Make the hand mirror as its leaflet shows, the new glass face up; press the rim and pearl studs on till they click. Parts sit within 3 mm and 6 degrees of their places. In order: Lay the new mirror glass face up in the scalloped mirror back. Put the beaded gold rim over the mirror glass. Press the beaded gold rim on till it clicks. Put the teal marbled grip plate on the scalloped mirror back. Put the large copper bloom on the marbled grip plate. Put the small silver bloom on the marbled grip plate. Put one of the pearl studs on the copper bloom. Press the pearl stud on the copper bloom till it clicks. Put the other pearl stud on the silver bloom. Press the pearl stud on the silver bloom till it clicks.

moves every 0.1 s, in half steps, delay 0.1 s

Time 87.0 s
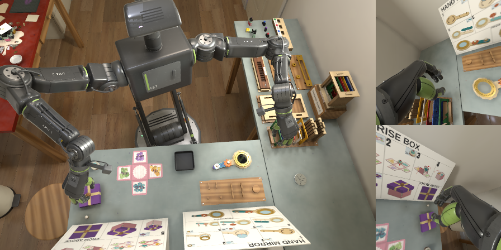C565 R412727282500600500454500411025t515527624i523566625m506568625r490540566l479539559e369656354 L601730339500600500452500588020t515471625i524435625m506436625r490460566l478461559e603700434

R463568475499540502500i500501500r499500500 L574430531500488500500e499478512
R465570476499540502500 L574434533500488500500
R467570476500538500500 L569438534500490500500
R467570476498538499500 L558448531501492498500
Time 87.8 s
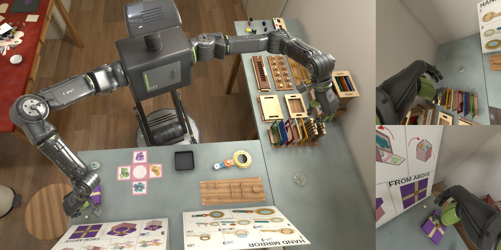C565 R397758270500600500413500451028t515525624i524568626m506568625r490540566l479539559e381666333 L629705351499600500439500579020t515471625i524435625m506436625r490460566l478461559e603694437

R486566492499532502500 L513486512501498498500
R491554495498526499500
R494544498498520499500
R498530501
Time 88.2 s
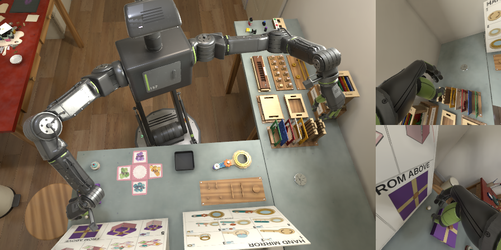C565 R394773267500600500404500474028t515525624i524568626m506568625r490540566l479539559e389676325 L632703353500600500438500578020t515471625i524435625m506436625r490460566l478461559e603693437

R499518502500504500500
R499508502
hold
hold
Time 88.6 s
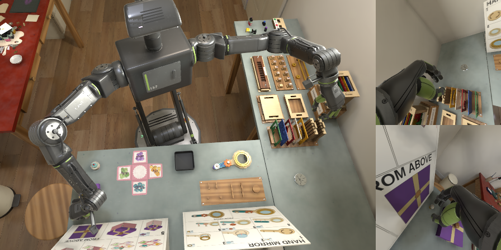C565 R394778267500600500402500479028t515525624i524568626m506568625r490540566l479539559e391679323 L632703354500600500438500578020t515471625i524435625m506436625r490460566l478461559e603693437

hold
hold
R498498501
hold
R496498499 L496498501
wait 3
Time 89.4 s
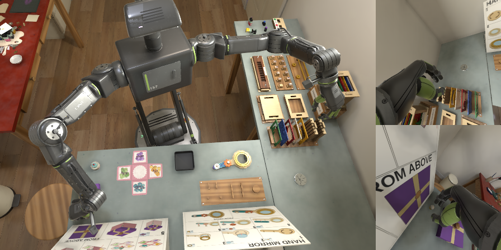C565 R394778267500600500402500479028t515525624i524568626m506568625r490540566l479539559e391679323 L632703353500600500438500578020t515471625i524435625m506436625r490460566l478461559e603693437

R496500501
R492500500
R490502497
R492506498
R494508498
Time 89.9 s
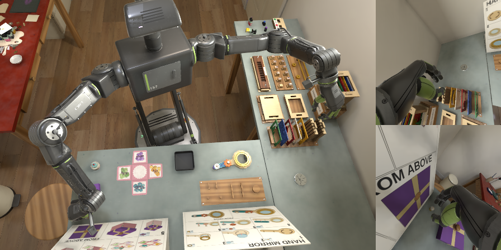C565 R392778266500600500402500479028t515525624i524568626m506568625r490540566l479539559e390680323 L632703353500600500438500578020t515471625i524435625m506436625r490460566l478461559e603693437

R496508499
R498508501
R499510502
R499510502
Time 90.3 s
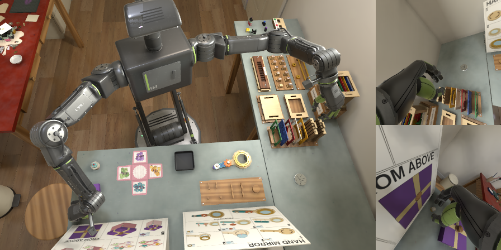C565 R392781266500600500402500479028t515525624i524568626m506568625r490540566l479539559e391681322 L632703353500600500438500578020t515471625i524435625m506436625r490460566l478461559e603693437

R498508501e512500495
R498506501e518494495
R500506500e518492497
R499498502e498504499
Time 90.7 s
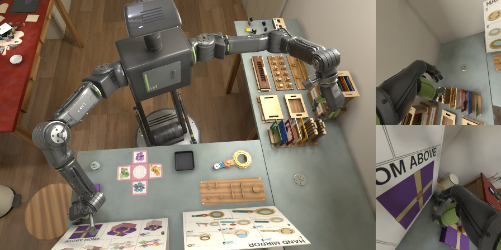C565 R392783266500600500402500479027t515526624i524568626m506568625r490540566l479539559e393681321 L632703353500600500438500578020t515471625i524435625m506436625r490460566l478461559e603693437

Re493504502
hold
hold
hold
hold
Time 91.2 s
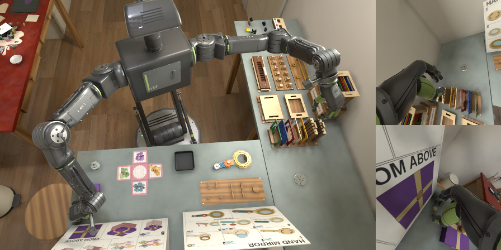C565 R392783266500600500402500479028t515525624i524568626m506568625r490540566l479539559e393681321 L632703353500600500438500578020t515471625i524435625m506436625r490460566l478461559e603693437

R502498501t500503500i500497500m500497500
R506496500t500505500i500495500m500495500
Rt500505500i500494500m500495500
Rt500505500i500494500m500495500
Rt500504500i500494500m500495500
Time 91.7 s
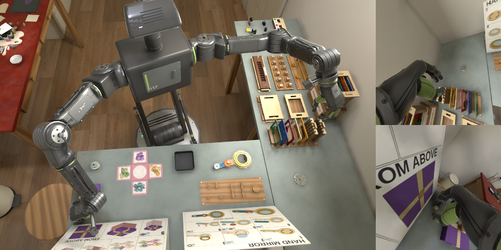C565 R393782266500600500402500479019t515530624i524563626m506564625r490540566l479539559e394681321 L632703353500600500438500578020t515471625i524435625m506436625r490460566l478461559e603693437

Rt500504500i500494500m500495500
Rt500504500i500494500m500495500
Rt499500500i500499500m500495500
Rm500494500
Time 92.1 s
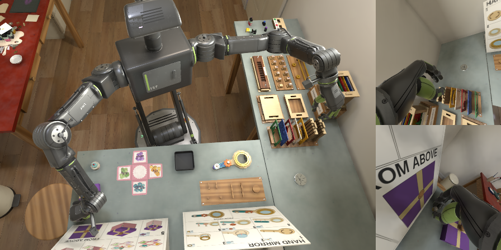C565 R393782266500600500402500479010t515533625i524557626m506558626r490540566l479539559e394681321 L632703353500600500438500578020t515471625i524435625m506436625r490460566l478461559e603693437

Rm500494500
Rt501506499i499495499m500499499
Rt502513497i499492498m500498498r500500498l500500498
Rt502514496i499492497m500498497r500500497
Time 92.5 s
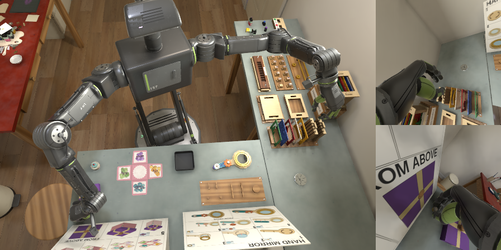C565 R393782266500600500402500479007t514533625i524557626m506552626r490540566l479539559e394681321 L632703353500600500438500578020t515471625i524435625m506436625r490460566l478461559e603693437

Rt502513496i498491497m500496498r500500497l501500497
R499496502r500500497 L496498501
R498484501i498490497r500500497l501501498 L485496500
R498468501500496500500m500498499r500500497l500500498 L473496499
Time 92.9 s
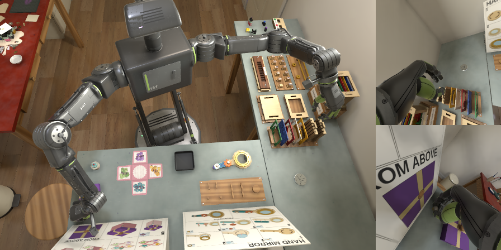C565 R393782266500600500402500479003t514536624i524557626m506551624r490540563l479539556e394681321 L632703353500600500438500578020t515471625i524435625m506436625r490460566l478461559e603693437

R501456504501484498500 L451494497500502500500
R506448508501470498500r500501497l500500498 L431494493500504500500
R516452517500464500500 L413496490500504500500
R528462527500462500500t503512496i496490496r500501498l500501498 L403500491500504500500
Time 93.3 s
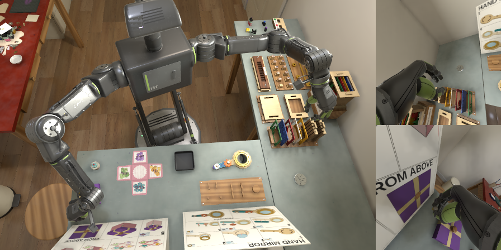C565 R393774267500600500406500467003t514536624i525556626m506551624r490540560l479540554e389675325 L622702352500600500439500579020t515471625i524435625m506436625r490460566l478461559e603693437

R534472534500462500500m500499499r500501498l500501498 L399500490499504502500
R537482537500464500500 L401498491499504502500e499490481
R541490539500462500500t503511497i498489496m500499500r500501499l500501499 L405498492e498484477
R543494539501462498500 L412496494502504501500e498486470
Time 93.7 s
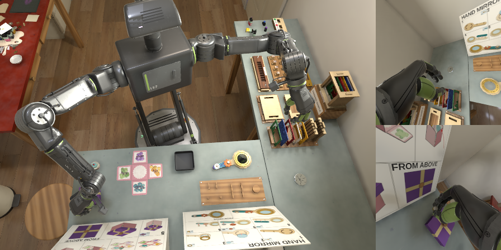C565 R400768273500600500418500442003t514536624i524557626m506551624r490541557l478541552e384668331 L601703350500600500441501581020t515471625i524435625m506436625r490460566l478461559e603693434

R542498543501462498500 L424498495
R541498541501462498500r499501499 L437498497500504500500
R541498541500462500500e493490510 L449500498
R541498541500462500500e495490509 L461500499
